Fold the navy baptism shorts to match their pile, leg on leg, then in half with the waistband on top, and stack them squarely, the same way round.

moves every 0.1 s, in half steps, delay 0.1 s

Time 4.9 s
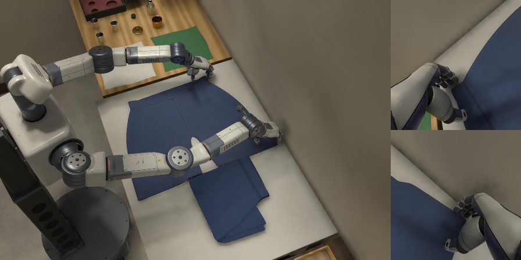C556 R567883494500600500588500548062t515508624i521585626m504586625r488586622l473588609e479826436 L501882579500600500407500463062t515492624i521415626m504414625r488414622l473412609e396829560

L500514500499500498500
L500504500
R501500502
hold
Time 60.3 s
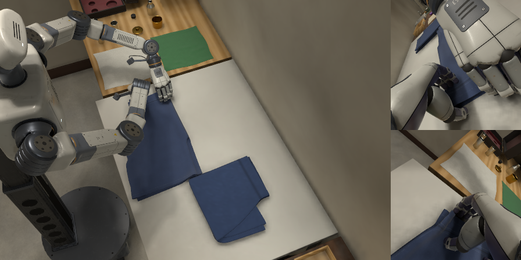C556 R426885546502600494462506592054t515512625i521582625m504581625r487583622l473585609e435811450 L453885557504600491462510592055t515489624i521418626m504419625r488418622l472415609e373802584

Lt499500500
R502508499m499502500
hold
Lm500499500
hold
Ri500501500m500501500
Lt499499500
R502506499
Rt500505500i500495501m500496501r500495500l500494500 Lt499495500i500505500m500505500r500505500l500506500
R503506498 L500504497t500495500
R504506495i500495500m501495500r500495500l500495500 Li500505500m500505500r500505500l500506500
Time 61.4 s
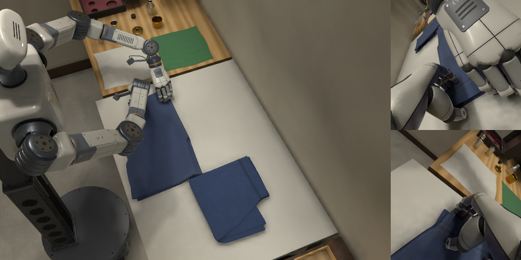C556 R426885546502600494462506592052t515513625i521581626m503581625r488580622l473581609e435811450 L453885557503600491462509592052t515488624i521421626m504420625r488420622l472419609e373802584

R506508491t500505500i500494500m500494500r500495500l500495500 L502504496497500500500t500495500i500506500m500505500r500505500l500506500
R506508491m500494500r500495500l500495500 L502504493i500506500m500505500r500505500l500506500
R506506491496500498500t500504500i500494500m500495500r500494500l500495500 Lt500496500i500506500m500505500r500505500l500506500
Rt500505500i500493500m500494500r500494500l500495500 L502506496t500495500i500507500m500505500r500505500l500506500
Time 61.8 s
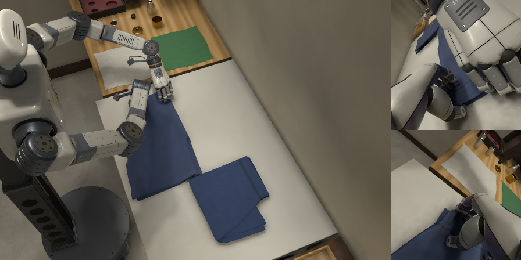C556 R426885546502600494462506592043t515517625i521577626m504573626r488574622l473575609e435811449 L453885556504599490462510592041t515483624i521427626m504426625r488426622l472427609e374803583

R505506494t500505500i500493500m500494500r500494500l500495500 L502506496499500498500i500507500m500505500r500505500l500505500
R504506492t500505500i500493500m500494500r500494500l500495500 L501506494t500495500i500507500m500505500r500506500l500505500
R506508491496500498500t500506499i500492499m500494499r500494500l500495500 L501506494497500500500t500495500i500508499m500505500r500506500l500505500
R505506494t500506499i500492499m500494499r500494500l500495500 L502506496t500494500i500508499m500505500r500506500l500505500
